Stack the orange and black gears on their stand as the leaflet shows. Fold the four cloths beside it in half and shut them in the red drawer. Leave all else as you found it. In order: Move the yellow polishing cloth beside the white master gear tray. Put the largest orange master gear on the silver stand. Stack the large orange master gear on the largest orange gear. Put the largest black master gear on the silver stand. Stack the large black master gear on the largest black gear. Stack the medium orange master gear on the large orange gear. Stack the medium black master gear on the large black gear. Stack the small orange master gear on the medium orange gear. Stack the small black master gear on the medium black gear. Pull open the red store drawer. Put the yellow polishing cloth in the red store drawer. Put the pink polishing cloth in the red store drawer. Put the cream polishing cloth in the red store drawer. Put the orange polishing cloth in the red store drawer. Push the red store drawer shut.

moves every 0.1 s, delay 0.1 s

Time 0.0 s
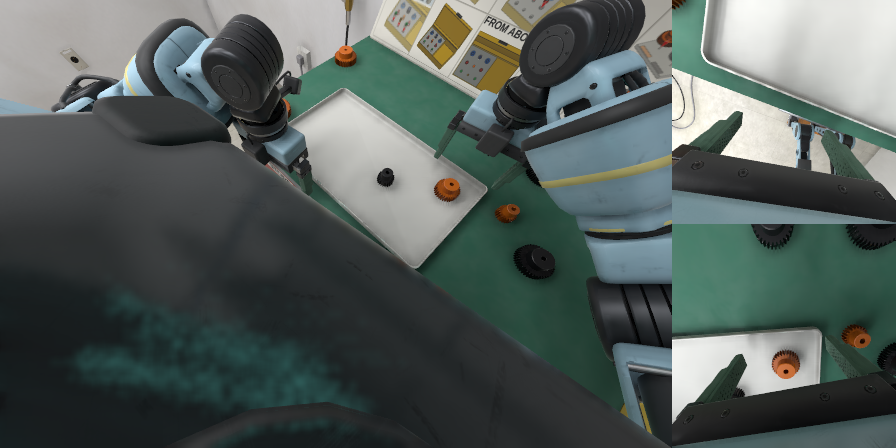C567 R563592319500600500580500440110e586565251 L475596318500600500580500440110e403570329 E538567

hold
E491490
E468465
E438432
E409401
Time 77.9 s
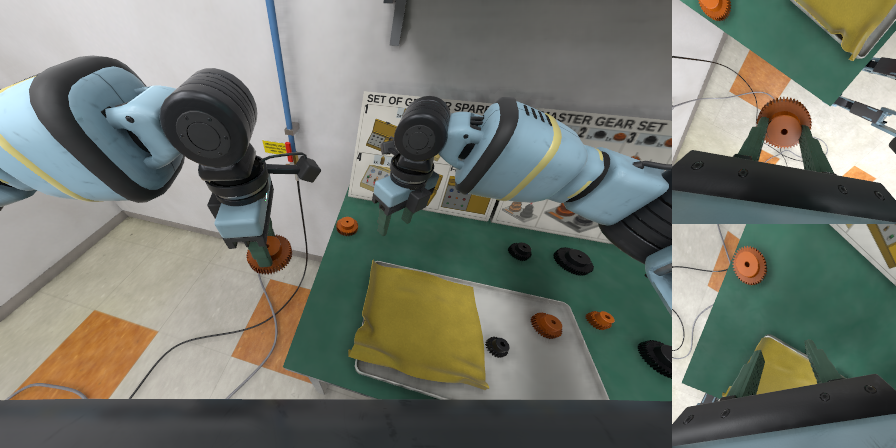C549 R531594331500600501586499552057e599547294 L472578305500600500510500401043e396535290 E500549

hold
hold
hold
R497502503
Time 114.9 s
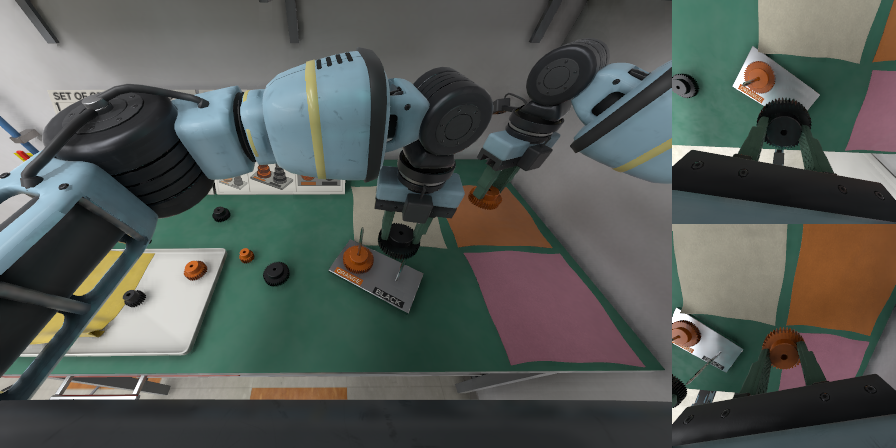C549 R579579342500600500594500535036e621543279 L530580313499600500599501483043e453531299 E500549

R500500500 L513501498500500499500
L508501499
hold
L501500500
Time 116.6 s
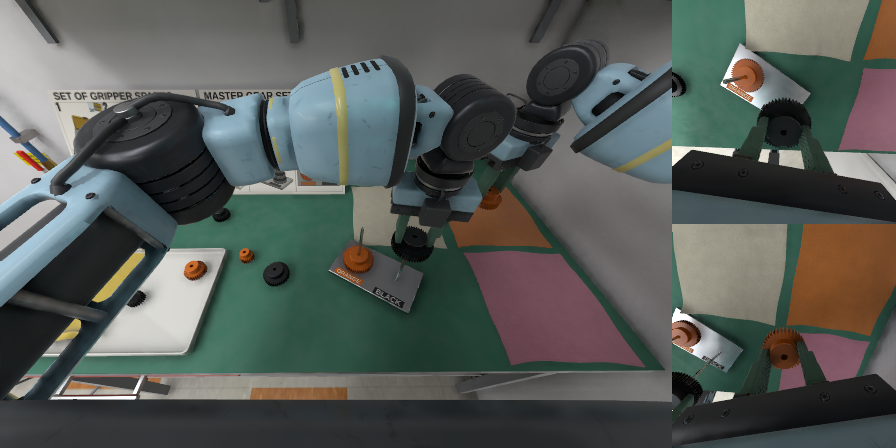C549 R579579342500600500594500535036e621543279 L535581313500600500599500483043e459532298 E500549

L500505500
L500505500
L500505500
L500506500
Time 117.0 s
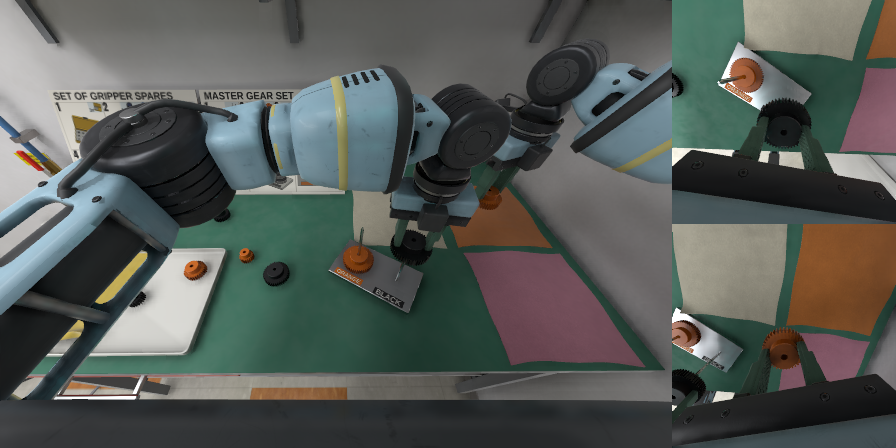C549 R579579342500600500594500535036e621543279 L536583312500600500599500483043e459533298 E500549

L499506500
L500506500e500500500
L500505500
L500504500
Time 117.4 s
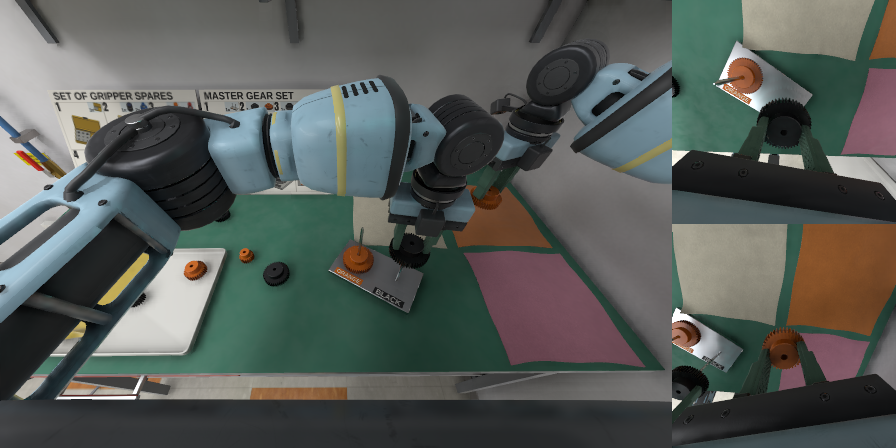C549 R579579342500600500594500535036e621543279 L535586313500600500599500483043e459534298 E500549

L500506500
L500506500
L500505499
L500505499
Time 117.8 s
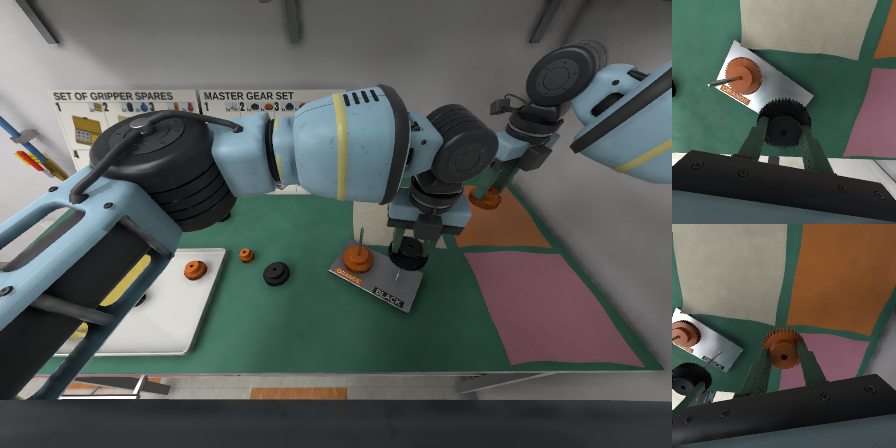C549 R579579342500600500594500535036e621543279 L535589313500600500599500483043e459535299 E500549

L500505499
L500505499
L500505499
L500506499
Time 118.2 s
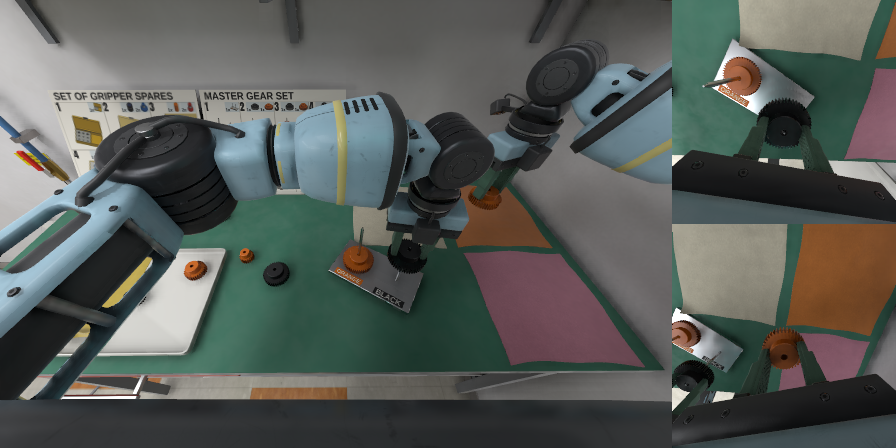C549 R579579342500600500594500535036e621543279 L535591313500600500599500484043e459537299 E500549

L500506499
L500505499
L500505499
L500506499
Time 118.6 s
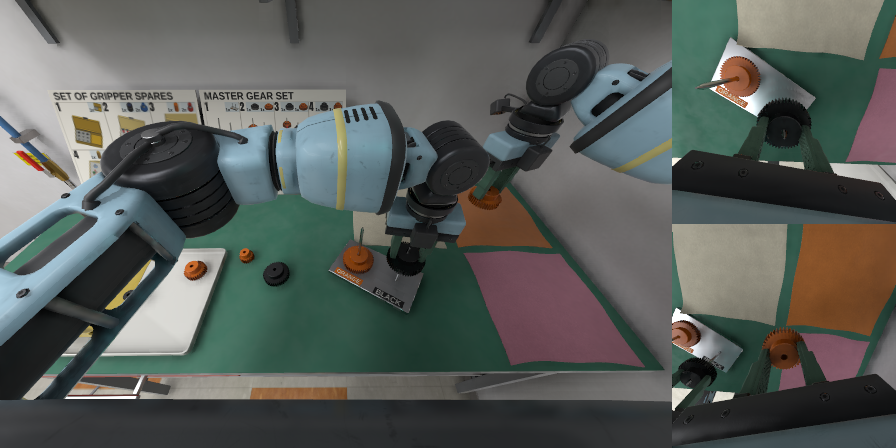C549 R579579342500600500594500535036e621543279 L535593313500600500599500484043e459538299 E500549

L500506499
L500505499
L500505499
L500506499
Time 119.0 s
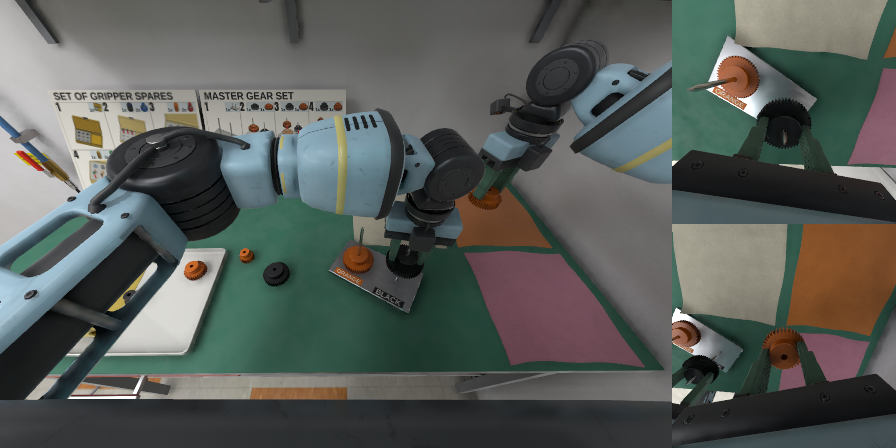C549 R579579342500600500594500535036e621543279 L535596313500600500599500484043e459539299 E500549

L500506499
L500505499
L500505499
L500505499
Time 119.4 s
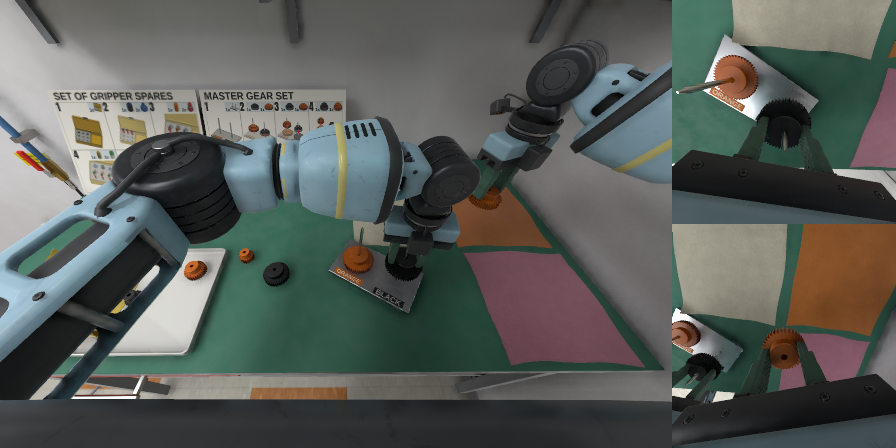C549 R579579342500600500594500535036e621543279 L535598313500600500599500484043e459541299 E500549

L500505499
L500506499
L500506499
L500506499
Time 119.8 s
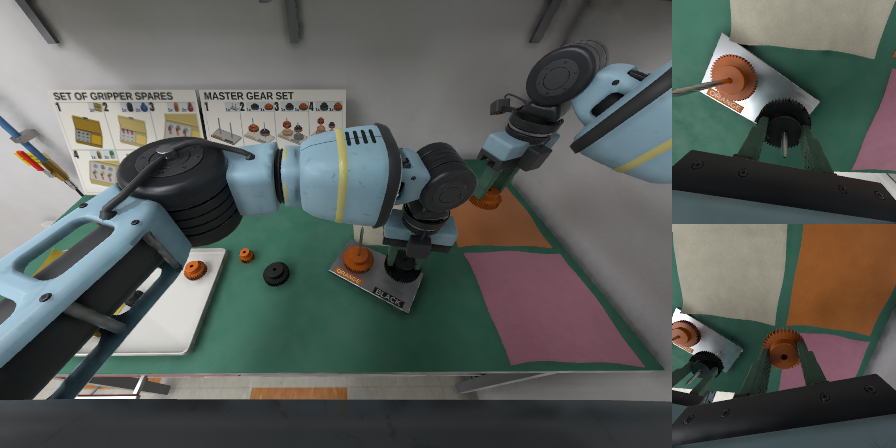C549 R579579342500600500594500535036e621543279 L535601313500600500599500484043e459542299 E500549

L500505499
L500505499
L500505499e501499500
L500506499
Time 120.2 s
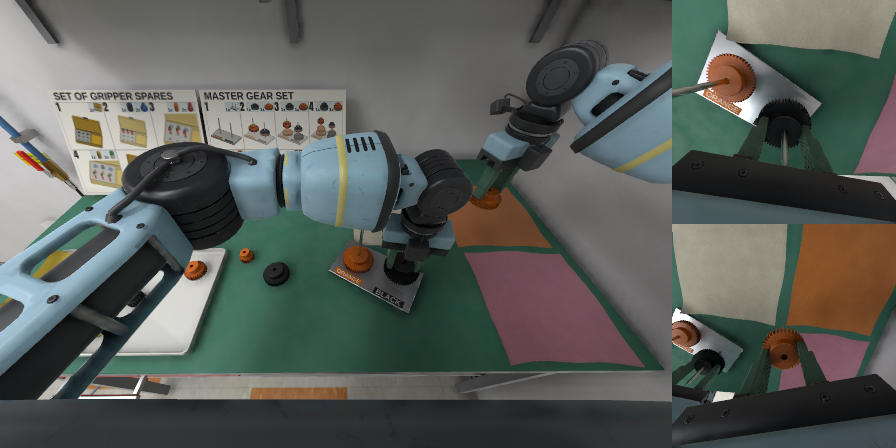C549 R579579342500600500594500535036e621543279 L535603313500600500599500484043e459544299 E500549

L500505499
L500504499
L500503499
L500503499
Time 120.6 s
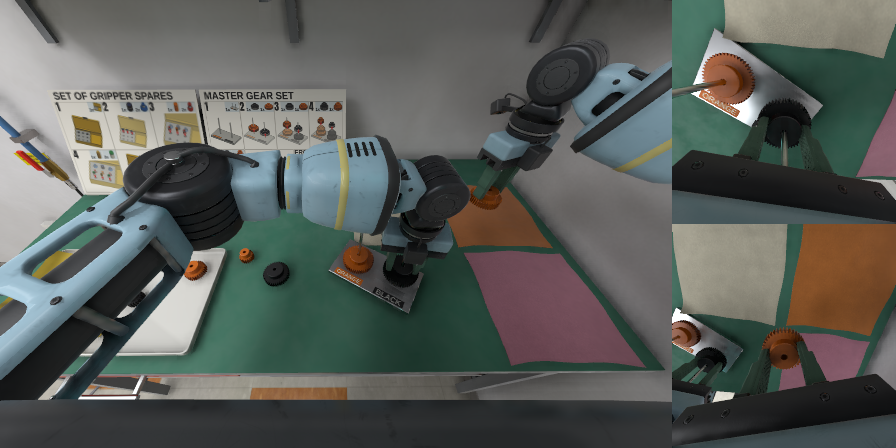C549 R579579342500600500594500535036e621543279 L535605313500600500599500484043e459544299 E500549

hold
hold
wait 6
L500500499500500500517
hold
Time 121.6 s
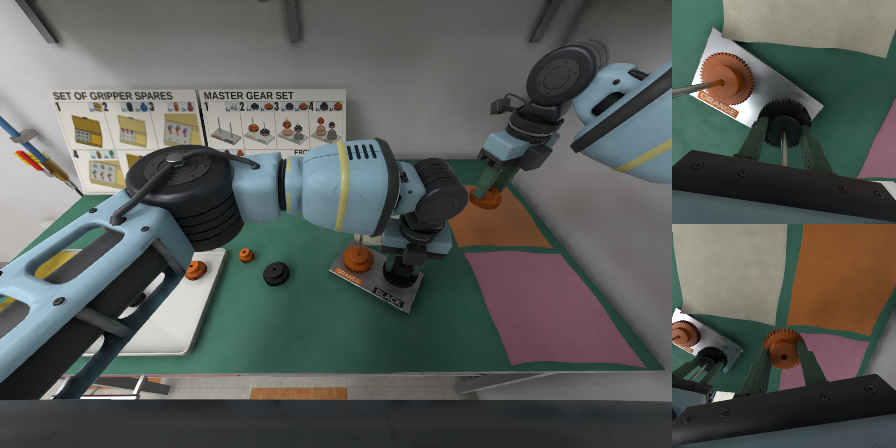C549 R579579342500600500594500535036e621543279 L535606313500600500599500484043e459544299 E500549

hold
hold
hold
hold
L500494500
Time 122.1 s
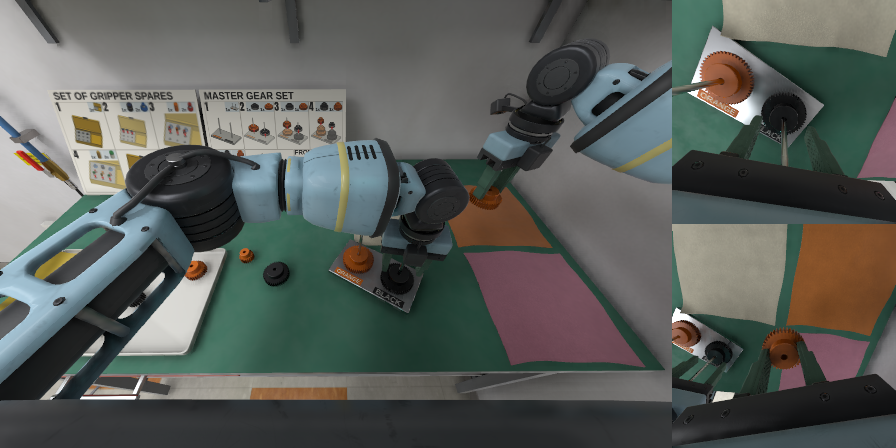C549 R579579342500600500594500535036e621543279 L536606313500600500599500483060e459544299 E500549

L500487500
L500477500
L499469500
R499500499 L498462501
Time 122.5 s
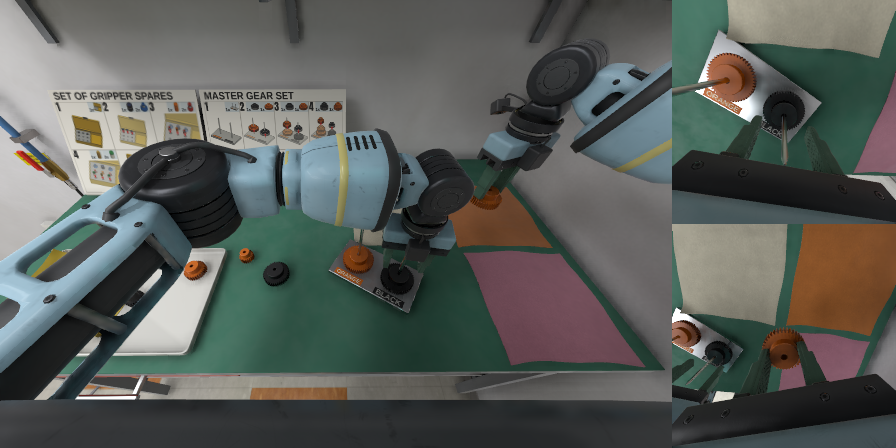C549 R579579342500600500594500535036e621543279 L536601312500600500599500484060e459542299 E500549

R497500499 L495460502e495475499
R492499498500501500500 L486466502e487478501
R487499496 L477474502
R480501494500502499500 L466487503
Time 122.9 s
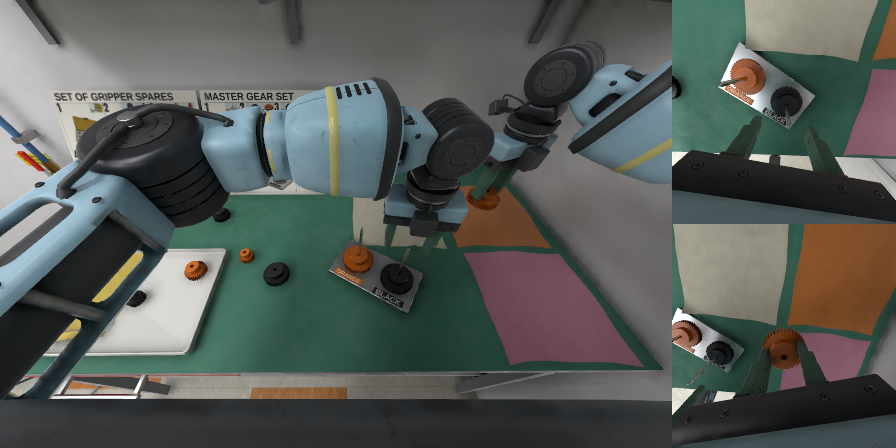C549 R578580342500600500594500534036e620543280 L533585313500600501599500483060e456533299 E500549

R476500493 L459493504
R474500492500502500500e493498507 L454499504
R473499492500503501500e492497507 L452501504e453499501
R472499492500503500500 L451502503
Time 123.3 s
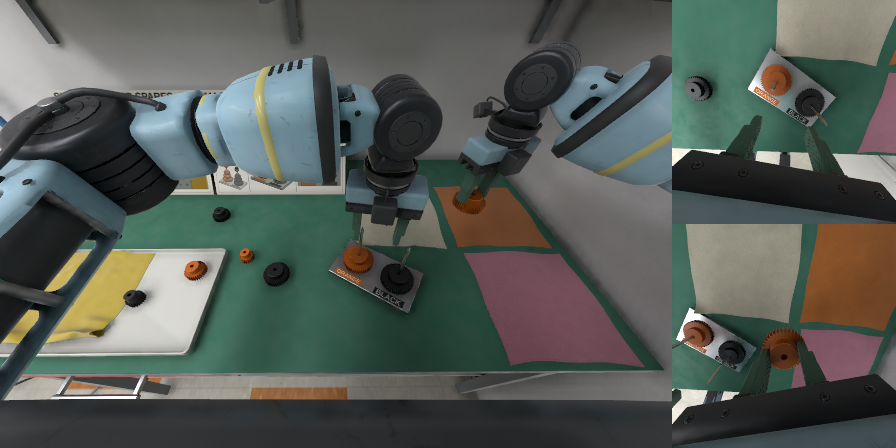C549 R568579338500600500595500532036e618543282 L516581314501600501599499483060e439532301 E500549

R471499491500503500500 L452502504
R471502491500503500500 L454509503499500501500
R469500491500503500500e488494509 L456512503
R468500490500503500500e487488509 L458518502
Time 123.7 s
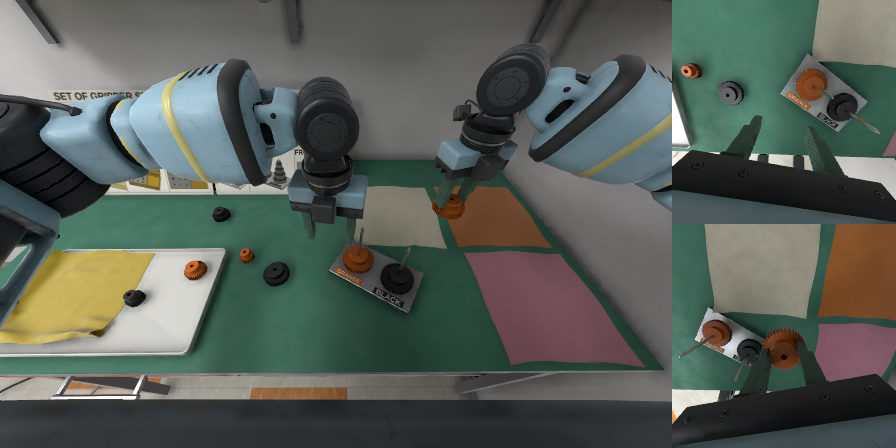C549 R556580335500600500596499527036e613543286 L496583316500600501599500483060e420533299 E500549

R466500490500503500500e483491511 L459523502
R465500490500503501500e481496512 L460526501
R466501491500503500500 L462528501
R469501491500503500500 L466525501
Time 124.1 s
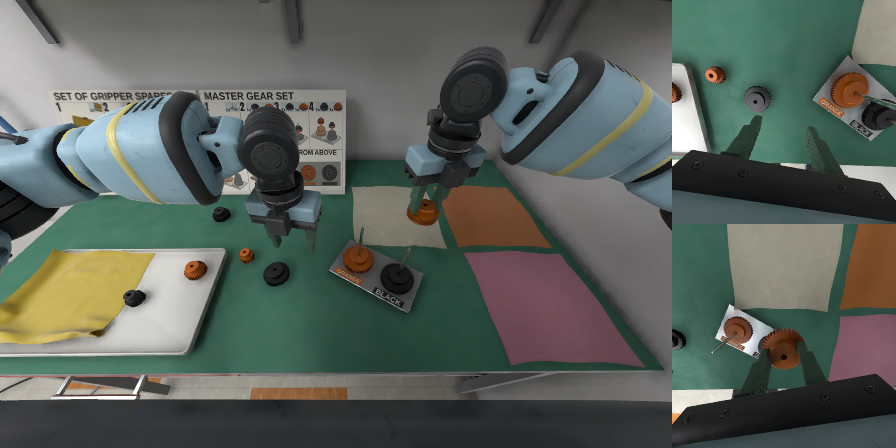C549 R542580330500600500597500522036e606539291 L478592317500600500599500483060e403538294 E500549

R473500492500503500500 L471521501e476508487
R481500494 L479516500
R488500497500501501500 L487510500
L494505500499501500500
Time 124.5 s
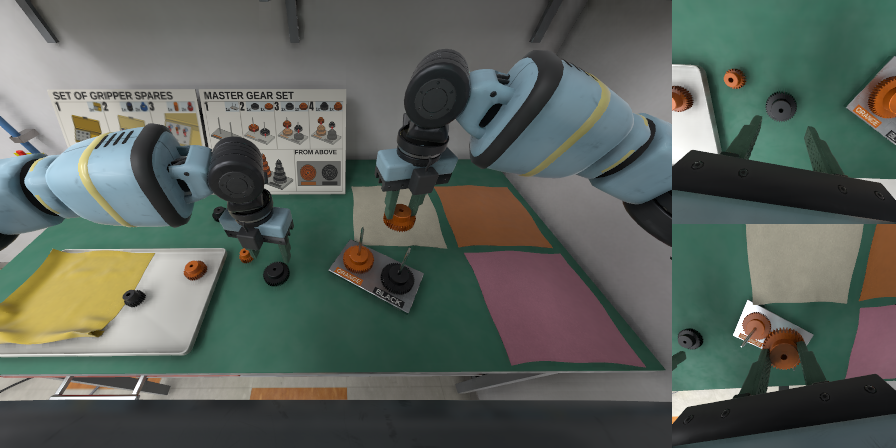C549 R530580327501600500598499519036e599539295 L465601317500600500599500483060e393543289 E500549

R499500500
R500500500 L500500500500500500500
hold
hold
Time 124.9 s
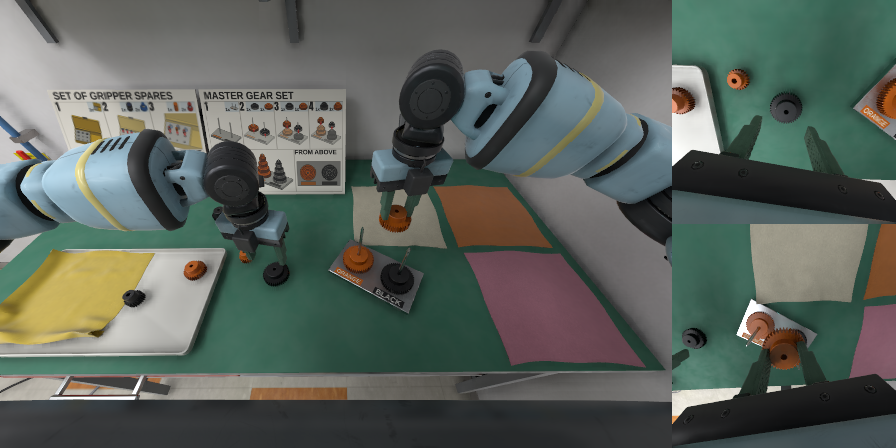C549 R529580326500600500598500518036e598539295 L463603317500600499598500483060e392543288 E500549

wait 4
R497500500
R494501500
R489502500
R484503500
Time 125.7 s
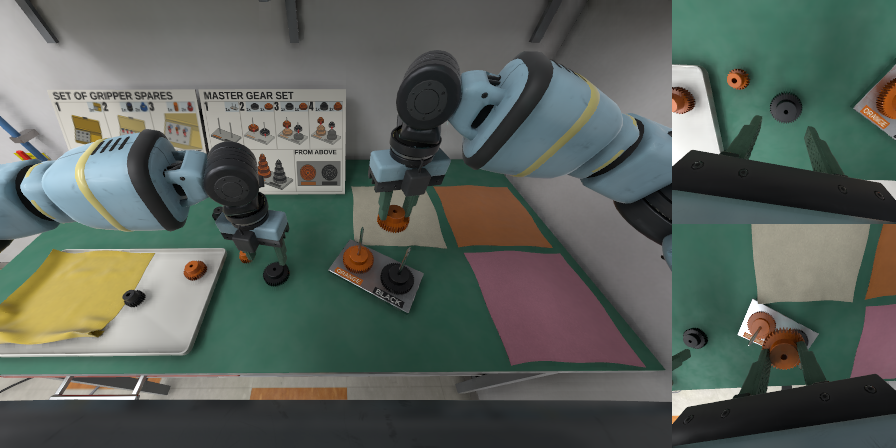C549 R527580326500600500598500518036e597539295 L463603317500600500599500483060e391543288 E500549

R479503499500500499500
R477504499
R479503500
R482503500
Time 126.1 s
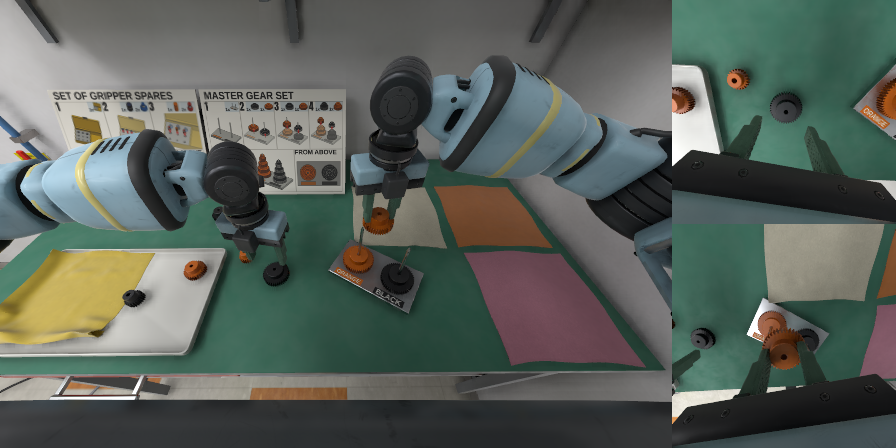C549 R519581326501600500598499518036e590540298 L463603317500600500599500483060e392543288 E500549

R487502500
R492501499
R496500500
hold
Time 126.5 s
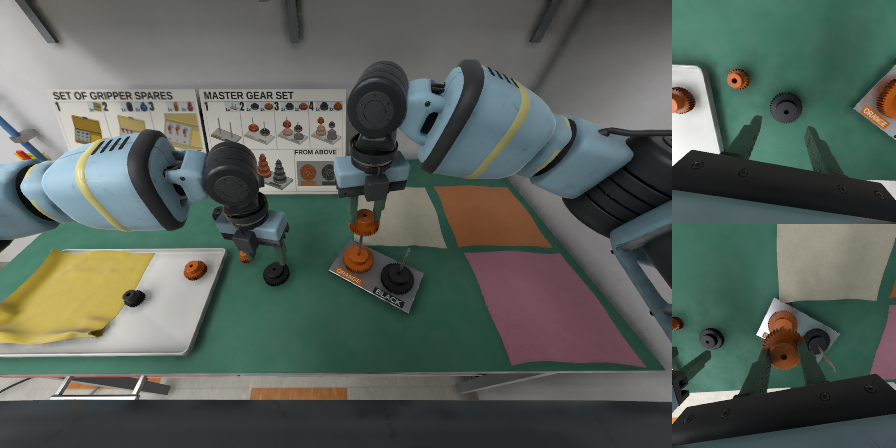C549 R513582326501600500598499518036e585540300 L463603317500600500599500483060e392543288 E500549

R500500500
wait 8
R500500500
R500501500
R500502500
R500503500
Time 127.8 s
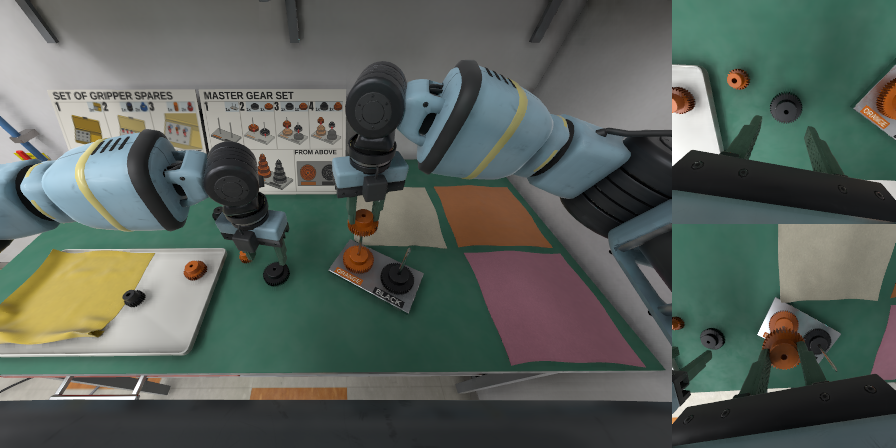C549 R513583326501600500598499518036e584541300 L463603317500600500599500483060e392543288 E500549

R500504499
R500505499e500499500
R500505500
R500505500
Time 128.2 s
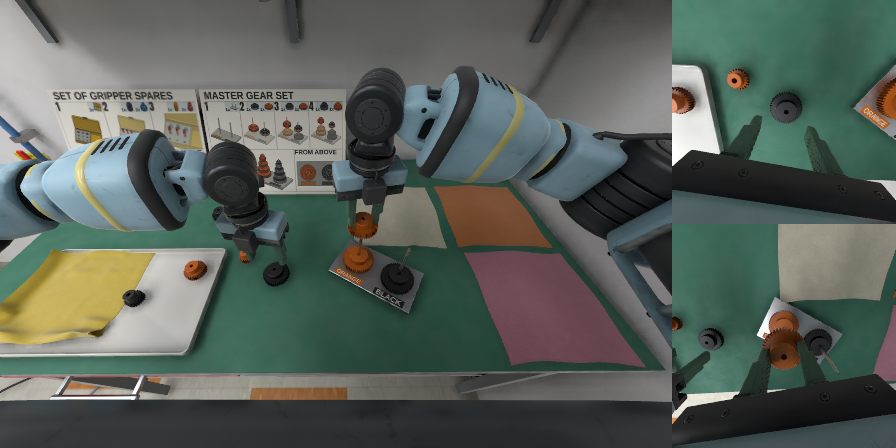C549 R513585326501600500598499518036e584541300 L463603317500600500599500483060e392543288 E500549

R500506500
R500506500
R500505500
R500505500
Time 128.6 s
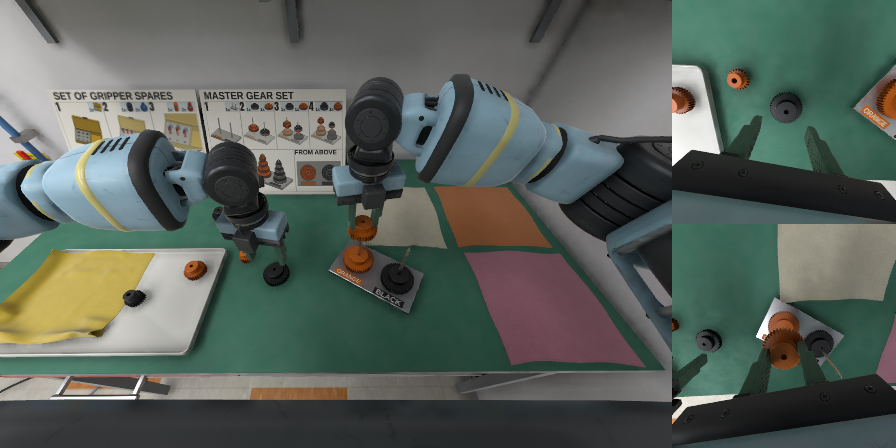C549 R513587326501600500598499518036e585542300 L463603317500600500599500483060e392543288 E500549

R500505500
R500506500
R500505500
R500505500
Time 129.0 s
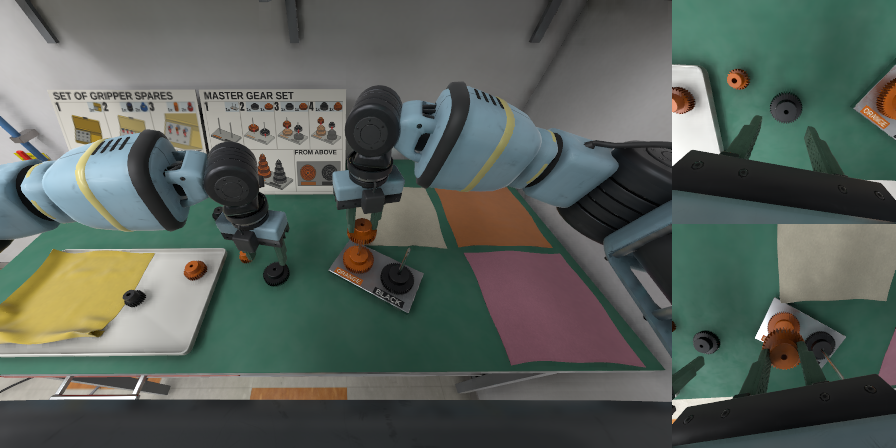C549 R513589326501600500598499518036e585543300 L463603317500600500599500483060e392543288 E500549

R500506500
R500506500
R499505500
R499505500
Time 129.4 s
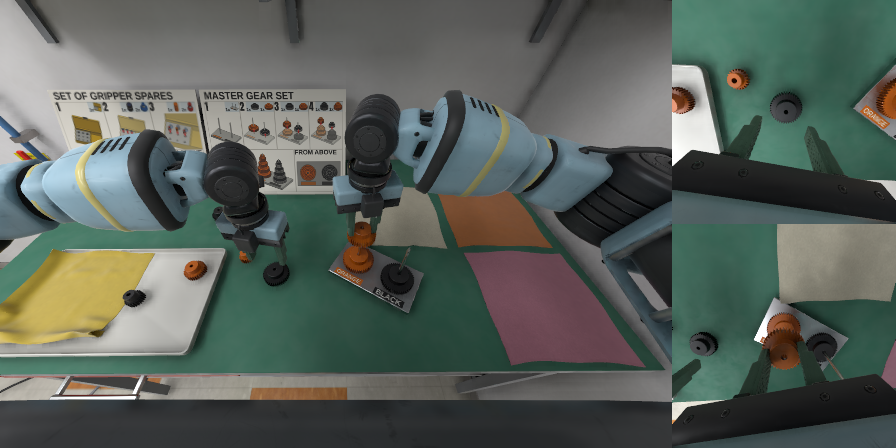C549 R513592326501600500598499518036e585545300 L463603317500600500599500483060e392543288 E500549

R499506500
R500506500
R500505500
R499505500
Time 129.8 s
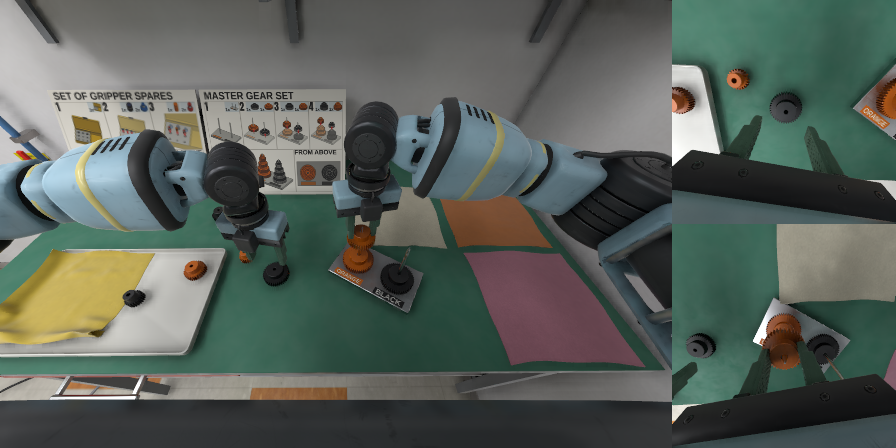C549 R513594326501600500598499518036e585546299 L463603317500600500599500483060e391543288 E500549

R499506500
R499506500
R499505500
R500505500
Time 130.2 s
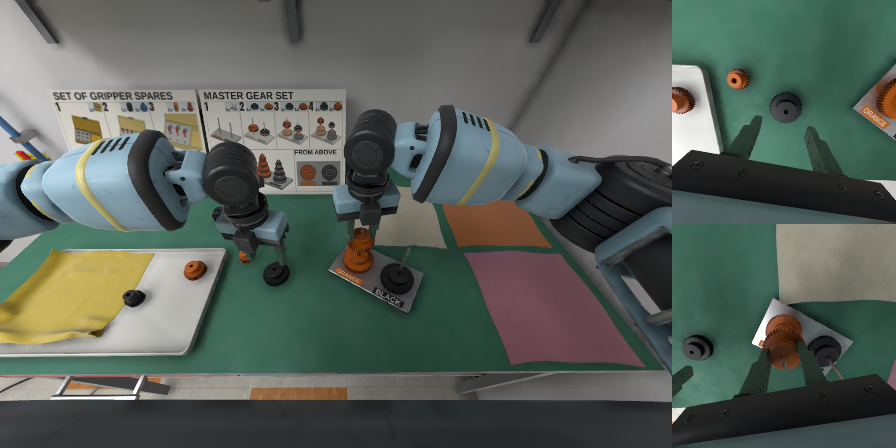C549 R513597326501600500598499518036e585548299 L463603317500600500599500483060e391543288 E500549

R500506500
R500506500
R499505500
R499505500
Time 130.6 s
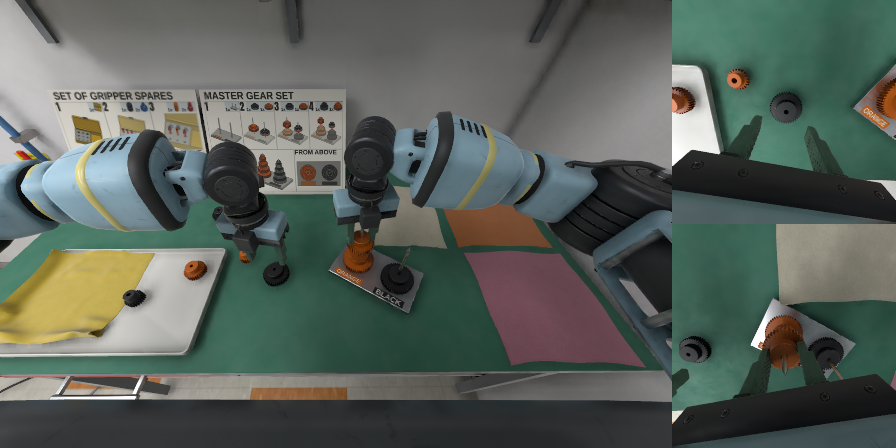C549 R513599326501600500598499518036e585549299 L463603317500600500599500483060e392543288 E500549

R499506500
R500506500
R500505500
R500505500
